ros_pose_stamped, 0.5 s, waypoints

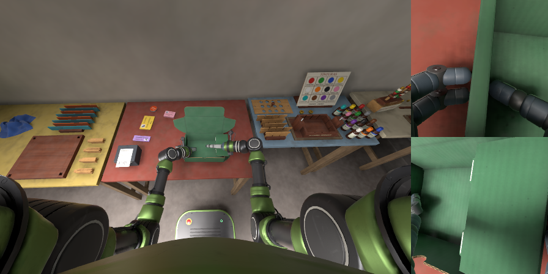R 523 -93 87, 45 42 -79, 20 -91 -37, 126, tips 0 -75 145, 12 75 146, -12 74 147. L 550 115 18, 61 2 -79, 0 -100 -3, 17, tips 0 18 129, 12 -16 131, -12 -16 130. Base. Camera 98 -2 881, 53 -1 -85, -2 -100 0
right_pose: {position: {x: 0.5233, y: -0.0931, z: 0.0870}, orientation: {x: -0.944, y: -0.048, z: -0.250, w: 0.211}}
right_gripper: {position: 0.1261}
right_thumb: {thumb_x: 0.0000, thumb_y: -0.0753, thumb_z: 0.1452}
right_index: {index_x: 0.0115, index_y: 0.0748, index_z: 0.1463}
right_middle: {middle_x: -0.0115, middle_y: 0.0739, middle_z: 0.1470}
left_pose: {position: {x: 0.5496, y: 0.1150, z: 0.0178}, orientation: {x: -0.947, y: 0.002, z: -0.320, w: 0.014}}
left_gripper: {position: 0.0169}
left_thumb: {thumb_x: 0.0000, thumb_y: 0.0177, thumb_z: 0.1292}
left_index: {index_x: 0.0115, index_y: -0.0163, index_z: 0.1306}
left_middle: {middle_x: -0.0115, middle_y: -0.0162, middle_z: 0.1303}
base: {forward: 0.0000, left: 0.0000, turn_left: 0.000}

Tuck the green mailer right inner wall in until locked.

right_pose: {position: {x: 0.5277, y: -0.0714, z: 0.0866}, orientation: {x: -0.952, y: -0.035, z: -0.256, w: 0.163}}
right_gripper: {position: 0.1084}
right_thumb: {thumb_x: 0.0000, thumb_y: -0.0570, thumb_z: 0.1503}
right_index: {index_x: 0.0115, index_y: 0.0602, index_z: 0.1502}
right_middle: {middle_x: -0.0115, middle_y: 0.0604, middle_z: 0.1508}
left_pose: {position: {x: 0.5496, y: 0.1147, z: 0.0103}, orientation: {x: -0.942, y: 0.004, z: -0.335, w: 0.013}}
left_gripper: {position: 0.0170}
left_thumb: {thumb_x: 0.0000, thumb_y: 0.0179, thumb_z: 0.1293}
left_index: {index_x: 0.0115, index_y: -0.0163, index_z: 0.1301}
left_middle: {middle_x: -0.0115, middle_y: -0.0166, middle_z: 0.1302}
base: {forward: 0.0001, left: 0.0001, turn_left: 0.000}
